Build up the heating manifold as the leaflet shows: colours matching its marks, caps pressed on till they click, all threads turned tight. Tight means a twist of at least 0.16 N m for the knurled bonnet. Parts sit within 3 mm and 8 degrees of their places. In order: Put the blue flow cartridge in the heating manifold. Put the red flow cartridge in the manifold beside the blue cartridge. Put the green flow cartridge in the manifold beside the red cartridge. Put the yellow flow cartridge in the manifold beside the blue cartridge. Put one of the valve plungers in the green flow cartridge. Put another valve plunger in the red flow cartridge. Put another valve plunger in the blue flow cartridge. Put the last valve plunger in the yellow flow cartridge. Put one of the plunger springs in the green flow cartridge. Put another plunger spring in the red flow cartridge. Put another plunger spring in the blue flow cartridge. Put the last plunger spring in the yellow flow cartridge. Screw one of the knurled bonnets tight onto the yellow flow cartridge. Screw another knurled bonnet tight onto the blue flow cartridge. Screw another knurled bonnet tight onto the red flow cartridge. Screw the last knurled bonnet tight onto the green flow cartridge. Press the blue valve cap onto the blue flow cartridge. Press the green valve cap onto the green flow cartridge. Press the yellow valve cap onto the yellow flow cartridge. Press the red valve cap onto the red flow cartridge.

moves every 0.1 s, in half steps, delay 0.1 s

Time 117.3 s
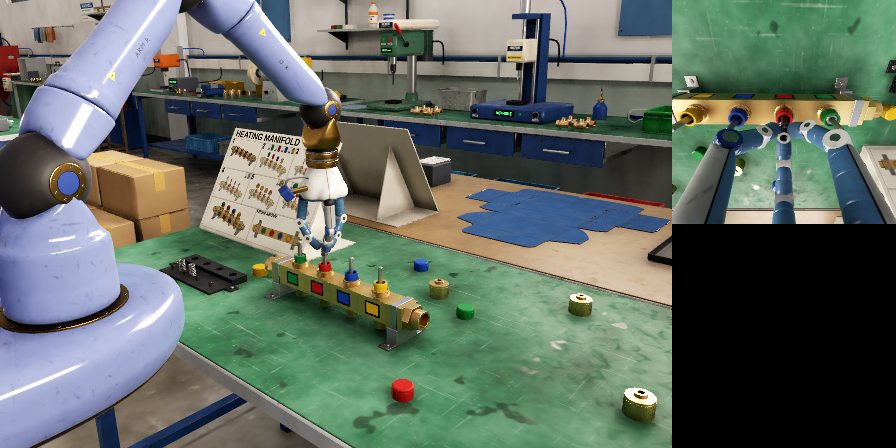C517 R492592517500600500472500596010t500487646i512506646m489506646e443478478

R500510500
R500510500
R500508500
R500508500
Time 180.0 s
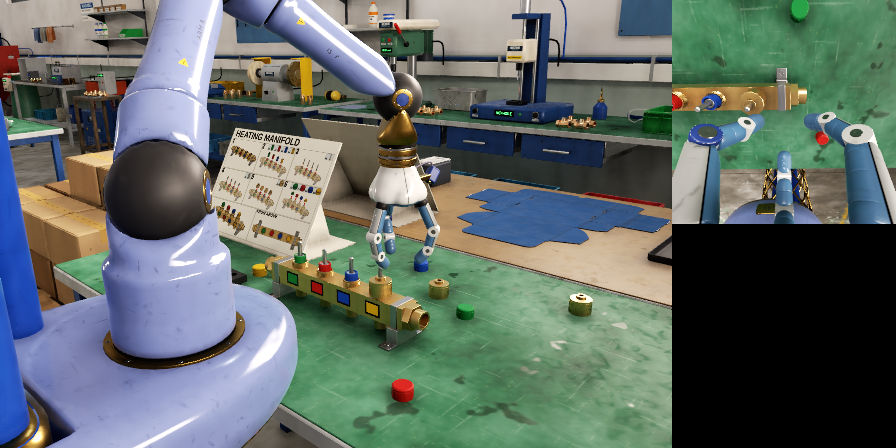C517 R524585478500600500534500406052t500466646i530517647m470517647e458477465

R547516409498418499500
R549516410500418500500
R549516410500420500500
R550516409500420500500
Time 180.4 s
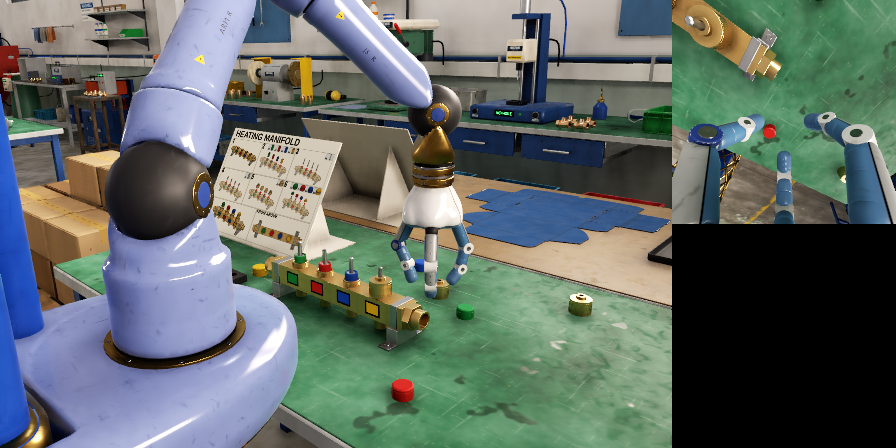C517 R535588458500600500582500442053t500466646i530517647m470517647e473472455

R547516409498420499500e563502459
R549516410498418499500
R549516410499418502500
R550516409499420502500
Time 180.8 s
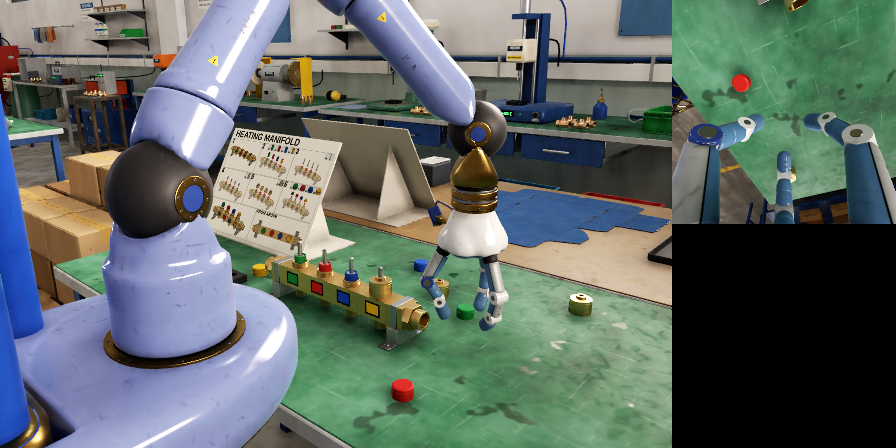C517 R545592438500600500600500499053t500466646i530517647m470517647e488472445

R549516410500420500500
R547516409501418498500
R547516409500418500500
R549516410500418500500
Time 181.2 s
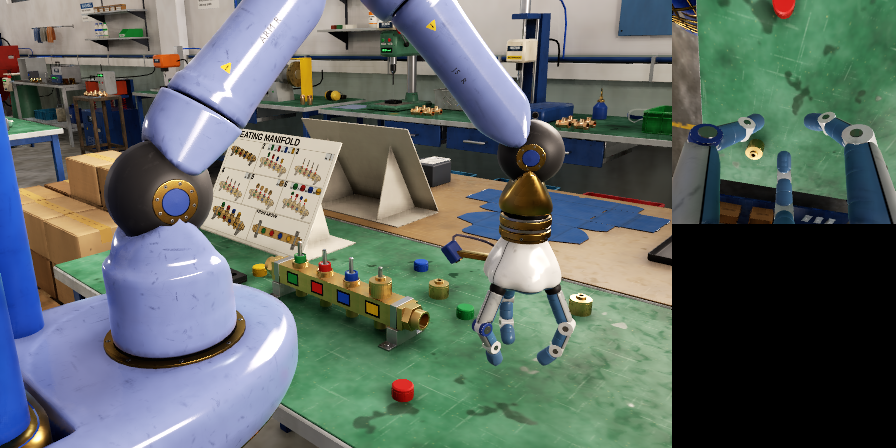C517 R556596419500600500582500557053t500466646i530517647m470517647e501475432

R548518412500420500500e545524438
R546520416499420497500e541528438
R537530431499420497500e537530440
R527536451500420500500e531528446
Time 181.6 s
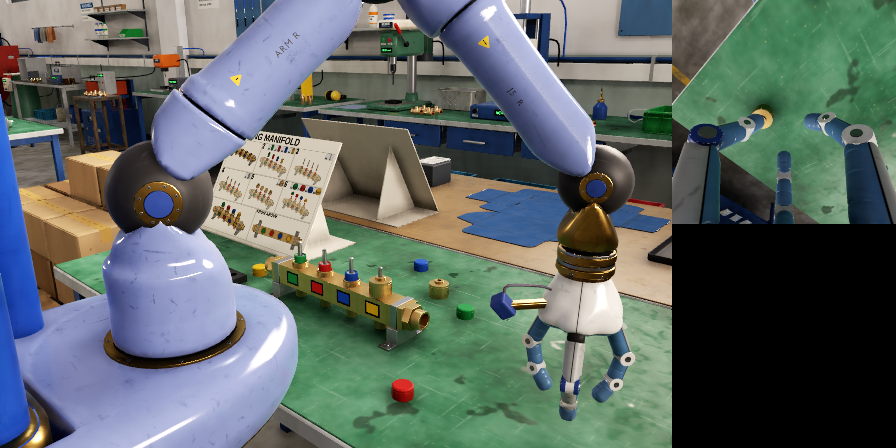C517 R567600399500600500534500594053t500466646i530517647m470517647e512480417

R515536472500420500500e523522458
R507528488501430498500
R501516498501460498500
R499508502
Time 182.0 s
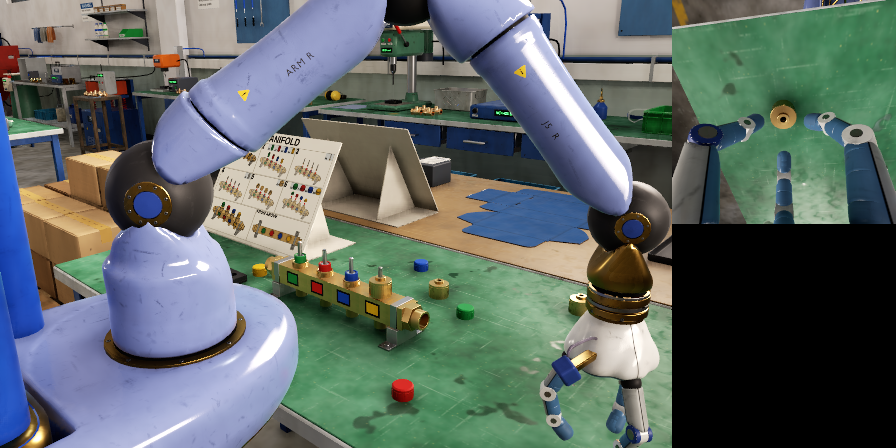C517 R571607392500600500478500597053t500466646i530517647m470517647e517486407

R499504502
hold
hold
R498510499t500504500i496498500m503498500
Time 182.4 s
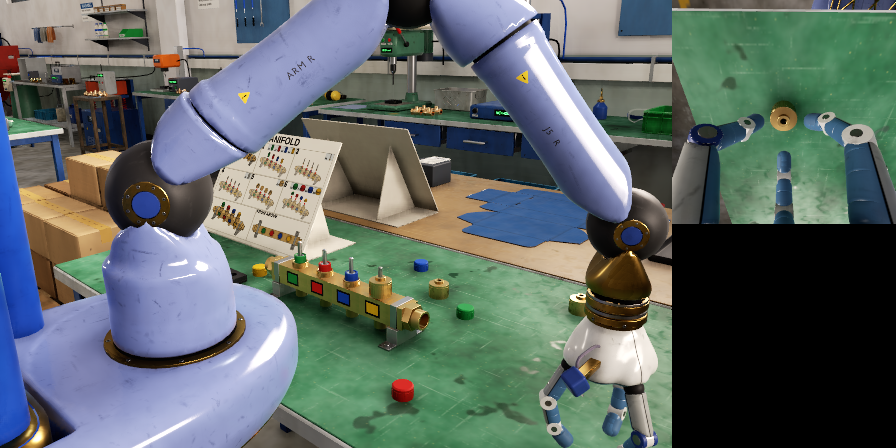C517 R571608392500600500472500596053t500466646i530517647m470517647e517486407

R498522499t500505500i495497500m504497500
R498534499i495497500m504497500
R499538497t500505500i495497500m504498500
R498534499t500505500i495497500m504498500
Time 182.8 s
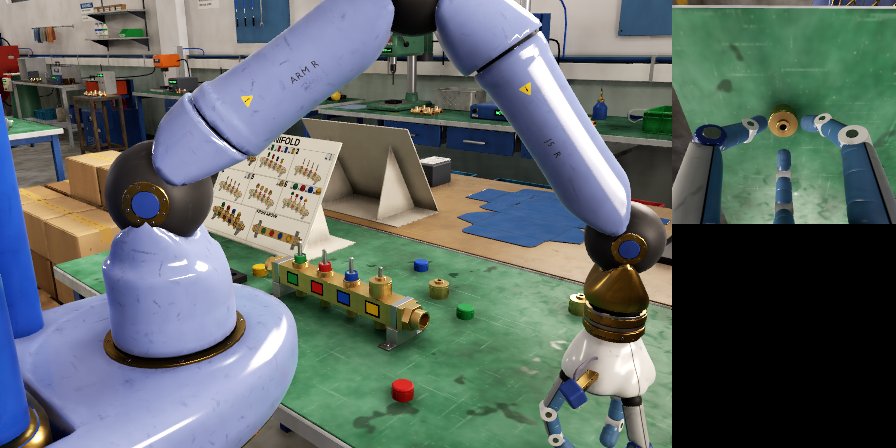C517 R570613392500600500472500596044t500470646i526515647m474515647e519489406

R498524499t500505500i495497500m504498500
R498516499t500499500i495497500m504498500
R500508500t500502499i497498498m503498499
Rt500508497i491495496m509495496
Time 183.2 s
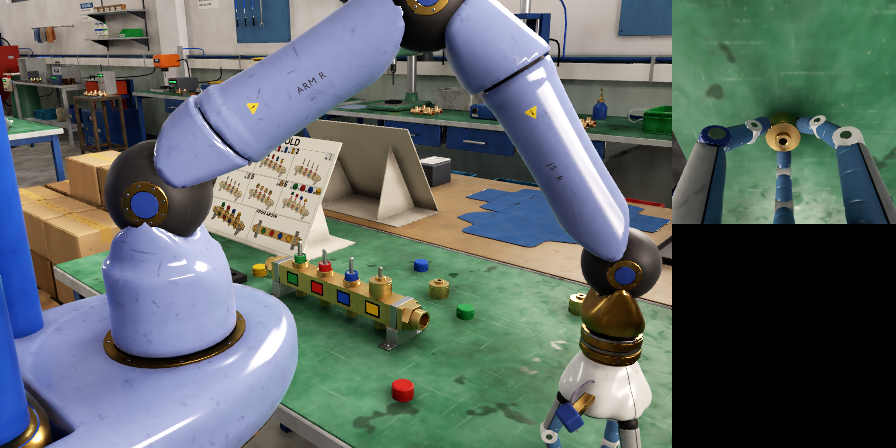C517 R570618392500600500472500596036t500473647i521512647m477514647e522492405

Rt500513495i485492492m515491493
Rt500514495i483490492m516490492
Ri484490492
R498490504
R494478511
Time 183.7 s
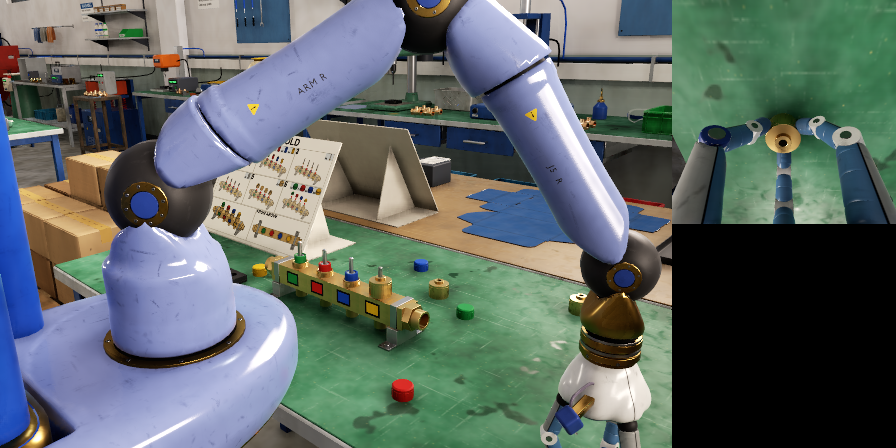C517 R570619392500600500472500596034t500475646i520512646m478513646e522492405

R486470526
R473466545
R463466564
R453468577
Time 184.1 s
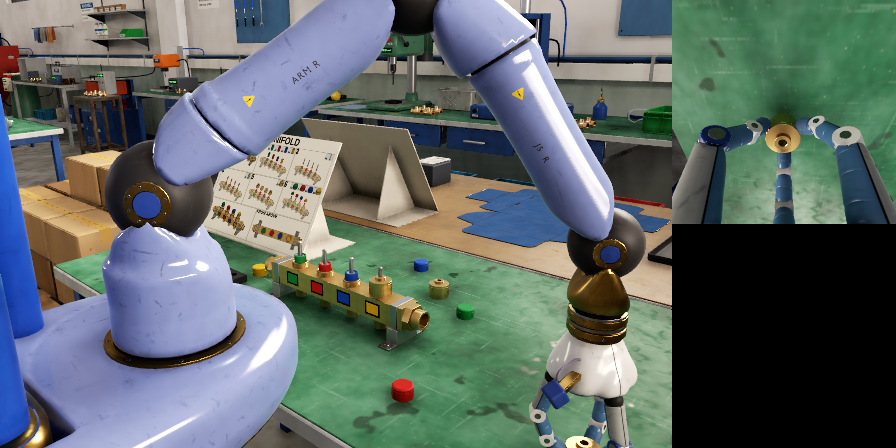C517 R567613397500600500472500596034t500475646i520511646m478513646e518487409

R448468588
R445470593499500502500e453464561
R446470596
R446472596
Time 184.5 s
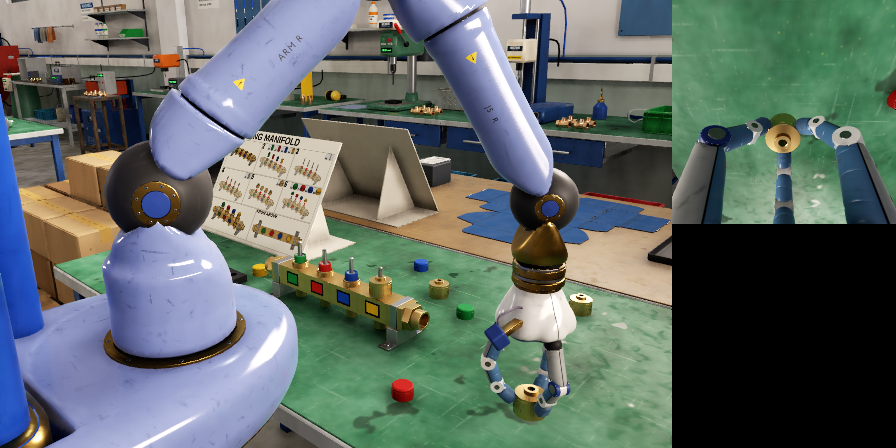C517 R556607416501600500472501596034t500475646i520511646m478513646e509478420

R445472593
R445470593
R445470593
R445472593
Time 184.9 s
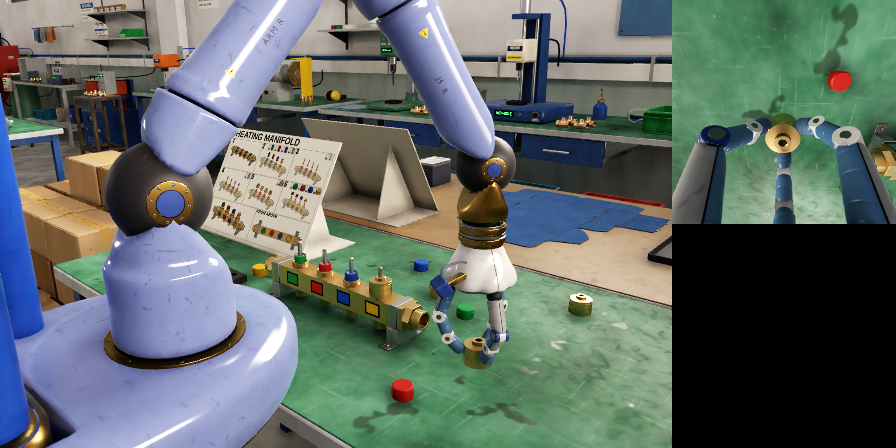C517 R544600436501600499472501596034t500475646i520511646m478513646e497472430

R447472594
R445472593
R445470593i485491493m515489493
R447470594e452492531
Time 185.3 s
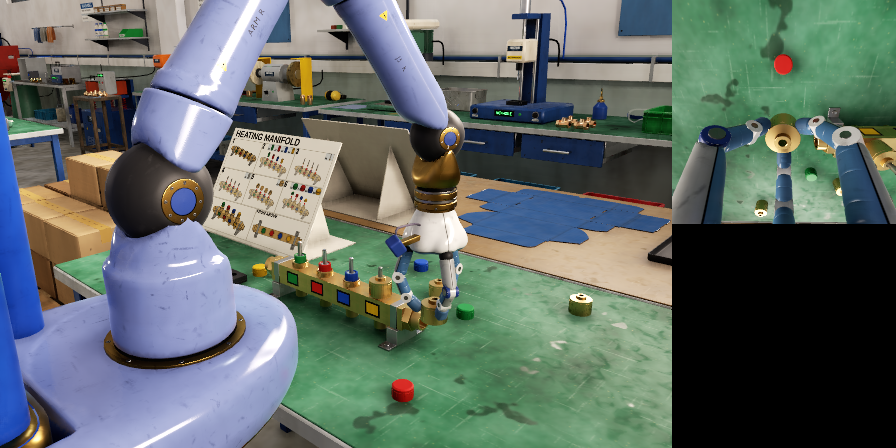C517 R532594457500600499472501596034t500475646i520511646m478513646e486468438

R445472593
R445472593
R444470595
R447472594
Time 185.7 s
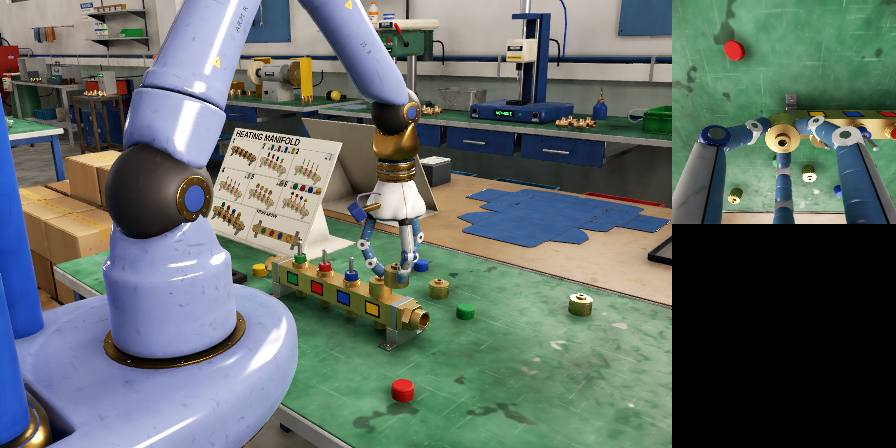C517 R520588477500600499472501596034t500474646i520511646m478513646e476466444

R447474594
R449482590
R456510572
R471538550
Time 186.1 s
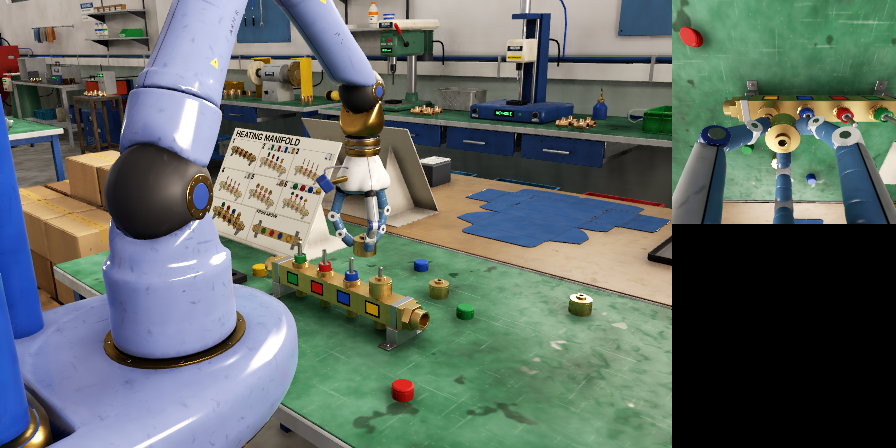C517 R508583498500600499473501596034t500474646i520511646m478513646e470468450

R486544526
R495534509
R499522502
R500510500
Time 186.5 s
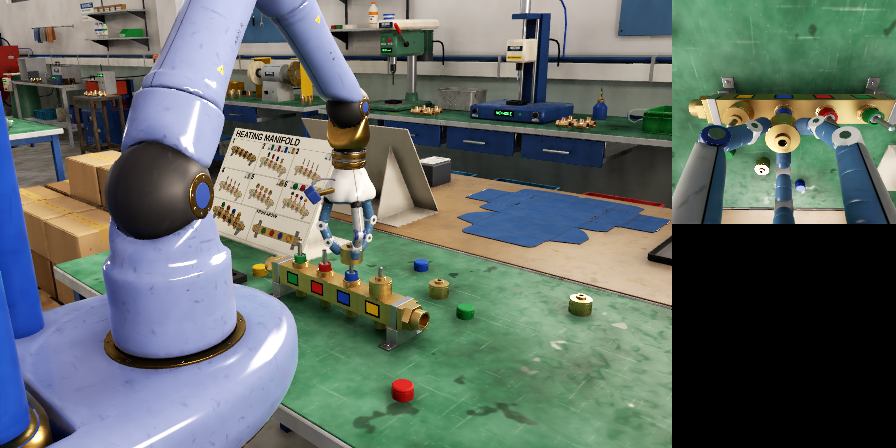C517 R504591505500600499472501596034t500474646i520511646m478513646e470473457

R501504498
hold
hold
hold
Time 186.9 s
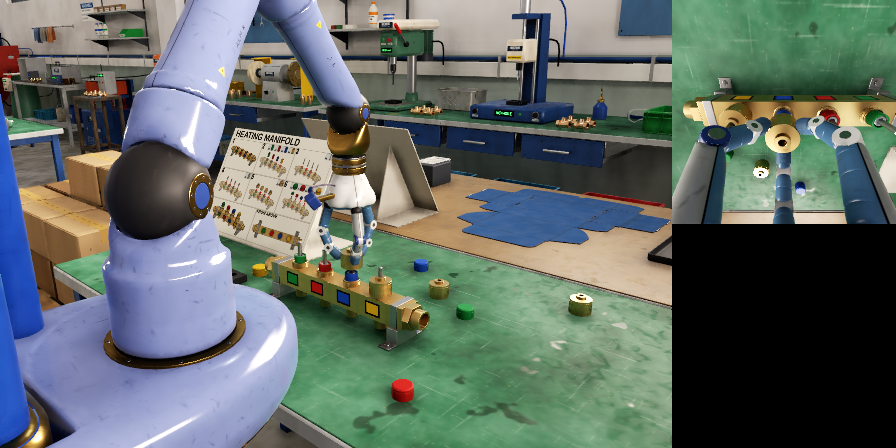C517 R504592505500600500472500596034t500474646i520511646m478513646e470473458

hold
R499500497
R499504497t500514494m515488492
R498506499
R500508500
R500508500
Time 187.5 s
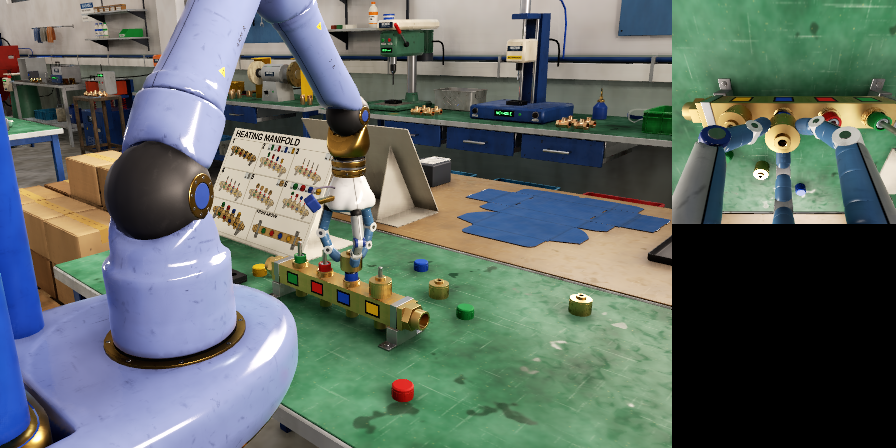C517 R504594505500600500472500596034t500474646i520512646m477512646e471474458

R500508500
R500508500
R500508500
R500510500
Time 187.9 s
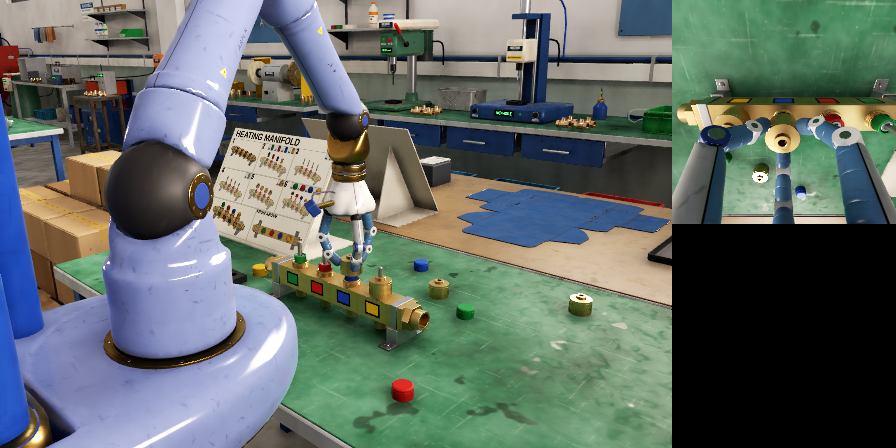C517 R504596505500600500472500596034t500474646i520512646m477512646e471475459

R501510498
R501508498
R500508500
R500508500
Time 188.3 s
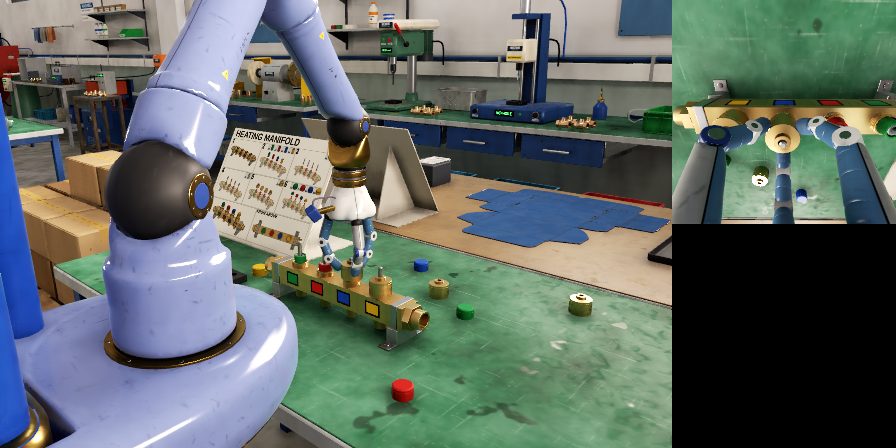C517 R504598505500600500472500596034t500474646i520512646m477512646e472476460

R500508500
R498508499i487490493
R498508499
R501504498
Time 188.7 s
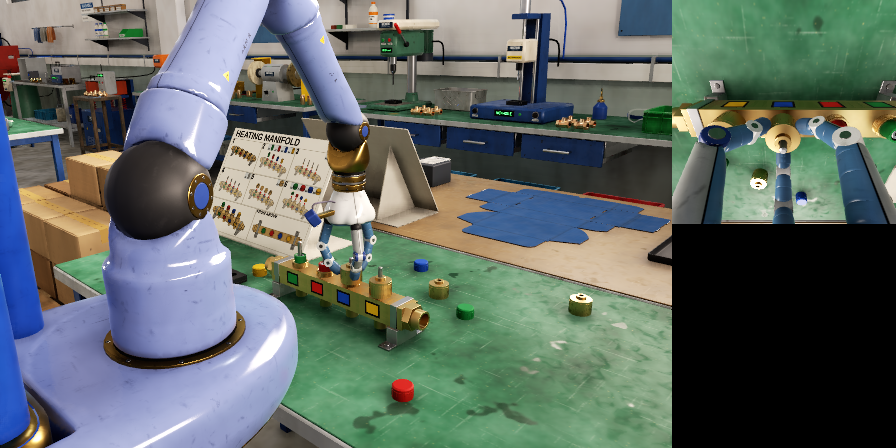C517 R504600505500600500472500596034t500475646i520512646m477512646e472477461

R500498500
hold
R501500498
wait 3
R501500498500532500500
R501500498500568500500
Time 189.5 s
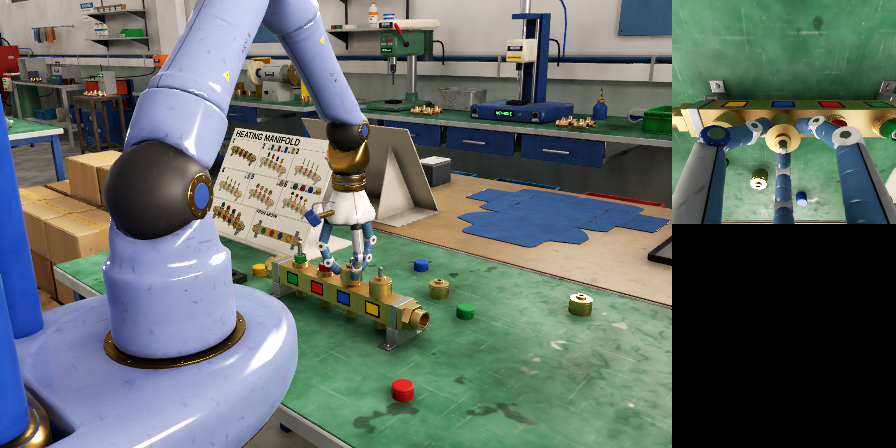C517 R504600505500600500472500596034t500475646i520512646m477512646e472477461

R501500498498588499500
R501500498498598499500
R500500500501600498500
R503498499501600498500
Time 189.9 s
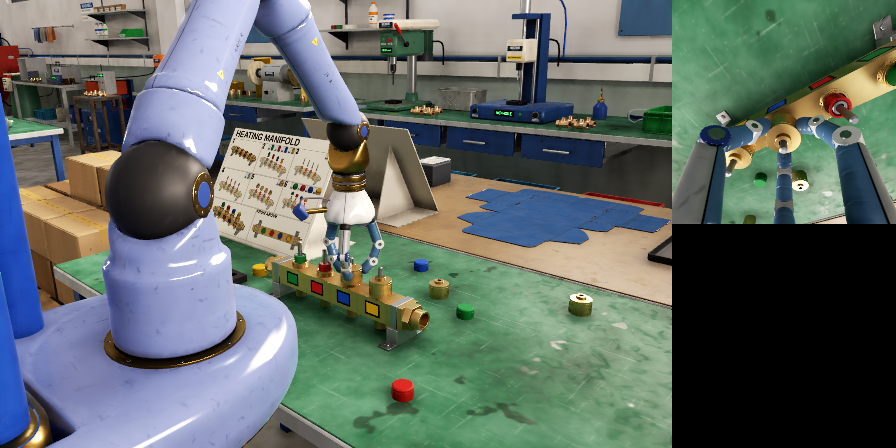C517 R504600505500600499532501595034t500475646i521511646m478513646e468478464

R503498499500602500500i485492494
R503500499500602500500e466512520
R503500499501602498500
R502500501499602497500
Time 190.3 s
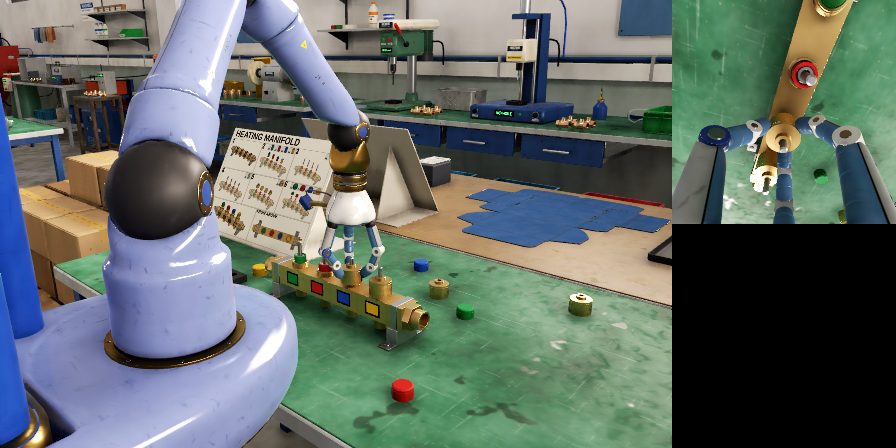C517 R504600505499600500588501547034t500475646i521511646m479513646e462480467

R503498499500600500500
R503498499500598500500
R501500498501600498500
R501498498499600497500i485493493m513488493
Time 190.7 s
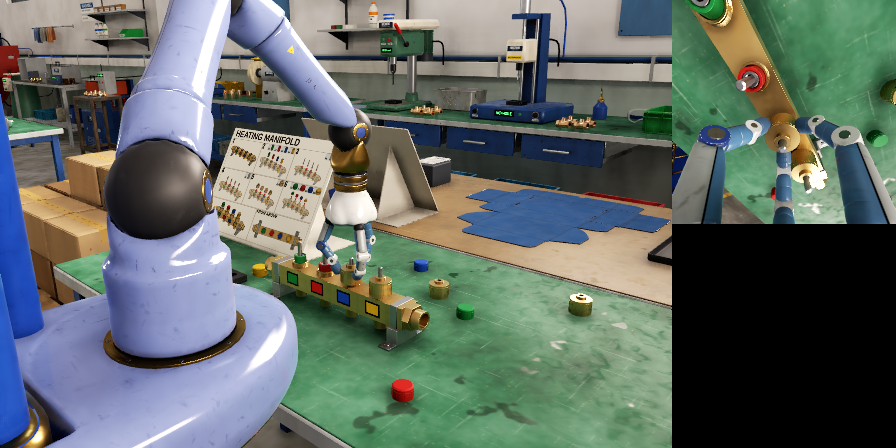C517 R504600505499600500596501473033t500474646i521511646m478512646e455483471

R503498499500600500500
R503500499500600500500e467524519
R501498498501600498500
R500498500499600497500
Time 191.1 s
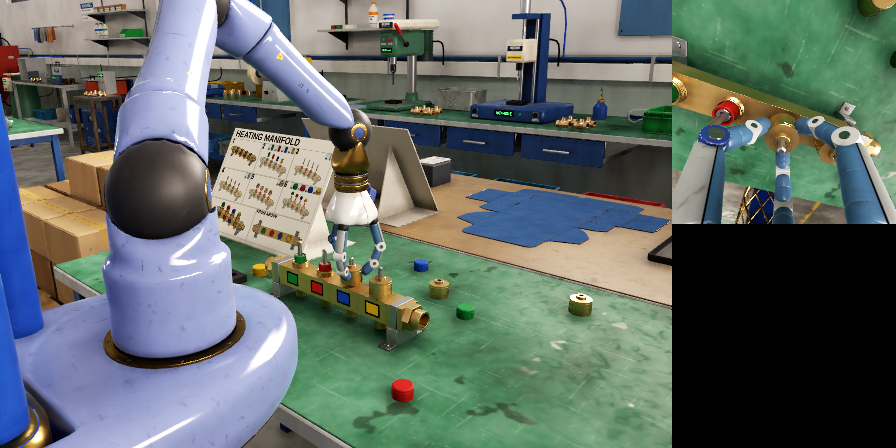C517 R505600505500600500551500414034t500474646i519511646m477511646e449487474

R501498498500600500500i487491494m516489492
R500498500500592500500
R502498501500558500500
R502498501501522498500
